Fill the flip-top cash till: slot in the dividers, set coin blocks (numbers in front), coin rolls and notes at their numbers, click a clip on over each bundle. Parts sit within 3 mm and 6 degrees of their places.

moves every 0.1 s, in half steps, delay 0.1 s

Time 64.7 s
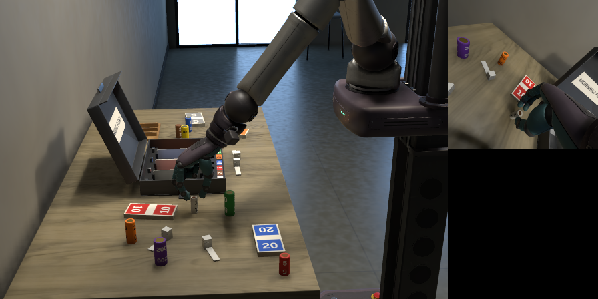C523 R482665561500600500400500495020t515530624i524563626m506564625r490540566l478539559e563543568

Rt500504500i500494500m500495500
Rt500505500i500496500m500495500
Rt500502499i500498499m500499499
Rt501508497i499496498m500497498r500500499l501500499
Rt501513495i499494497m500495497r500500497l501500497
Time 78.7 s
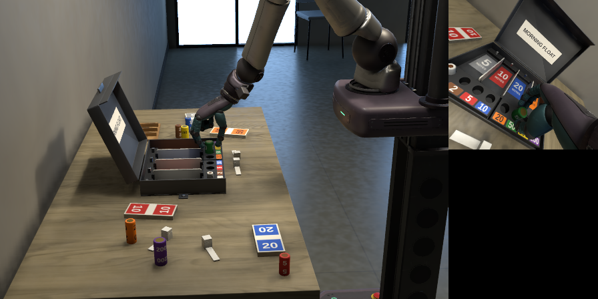C523 R489661636498600500400498494030t514524624i524569626m506569626r490542560l478540554e541533607

R499482504t501496500i500503500m500504500r500498504l501499504
R497456508
R485442538t500497500i500503500r500500502e531458542
R462450583r500500502l500500502e508476566
R441468626e476502584
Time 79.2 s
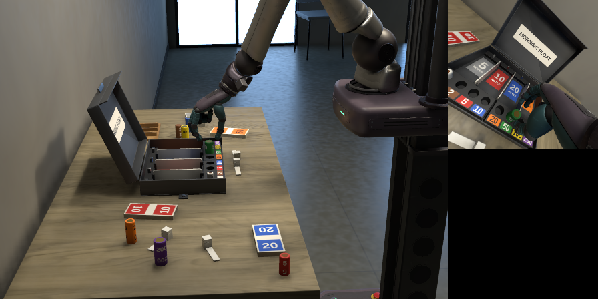C523 R488655639498600500400498494037t515521624i524573626m506573626r490540564l479539558e545529610

R426484652500502498500r500501501e453526590
R427494656r500501501e444540585
R434502647502502498500
R448512619
R466522581
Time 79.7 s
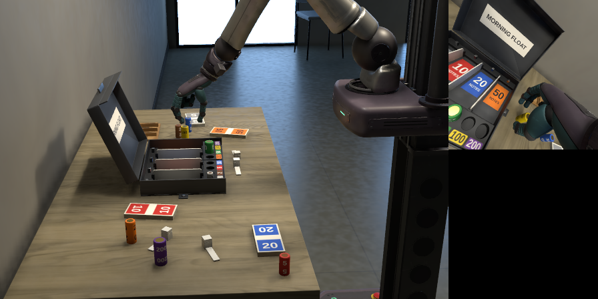C523 R474653667499600500400499495038t515521624i524573626m506573626r490540566l479539560e537533626

R481524545500500500500
hold
hold
hold
R500500500
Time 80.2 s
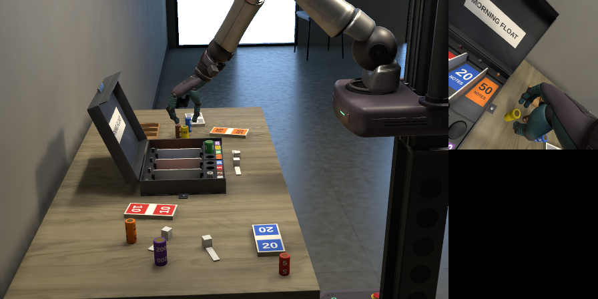C523 R470656675500600500400500495038t515521624i524573626m506573626r490540566l479539560e531539632

hold
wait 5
R504498498
hold
hold
hold
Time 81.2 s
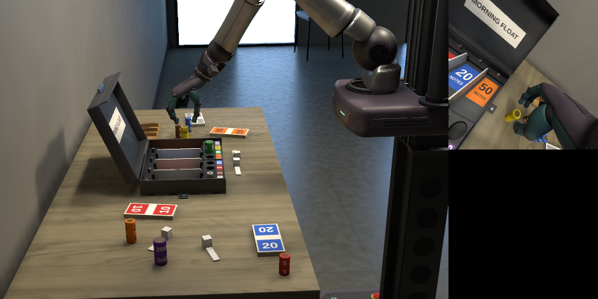C523 R470656675500600500400500495038t515521624i524573626m506573626r490540566l479539560e531539632

hold
R500516502
R498530502t500506500i500493500m500494500
R498542502t500512500i500487500m500487500
R500538502t500512500i500487500m500487500
R502528500t500502499i499498499m500498499
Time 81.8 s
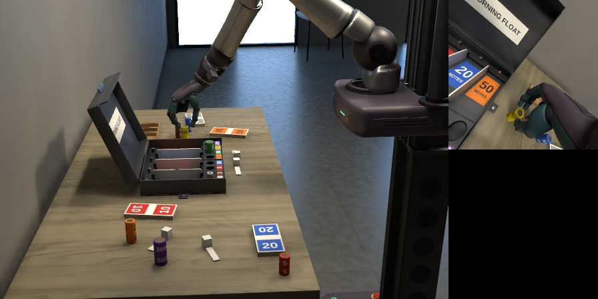C523 R469661675500600500400500495022t515528624i524564626m506565626r490540566l479539560e529542633

Rt500505498i499498498m500499498r500500499l500500499
Rt501511496i499496498m500497497r500500497l501500497
Rm500495498
Rt501507498i499496499m500497499r500500497
Rr500500497l501500497
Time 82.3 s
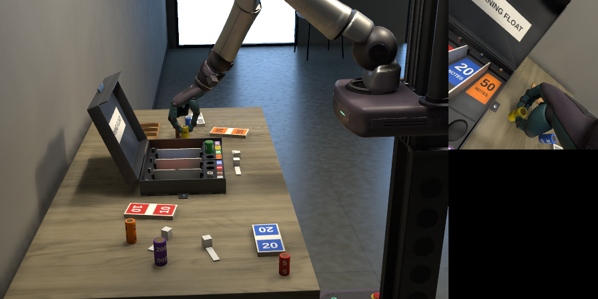C523 R470663675500600500400500495016t515531623i524562625m506563624r490540563l479539557e528544633

hold
Rr500500497
Rt501508498r500500497l500500498
Rt501509498i500496499m500496499l500500498
R502484500t501511497i500495499m500495499r500501497l500500498
R504456498l500501498
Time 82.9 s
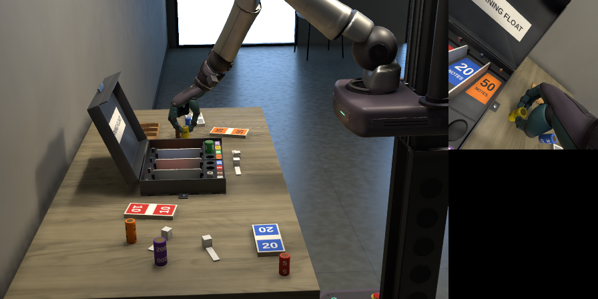C523 R470663675500600500400500495017t515531623i523562625m506563624r490540559l479540554e528544634

R514424480t501511497i499494498
R534402449t501512497m499494498r499501499
R558410412
R580436381500500502500r500501499l500501499
R587472370500498502500e579436436
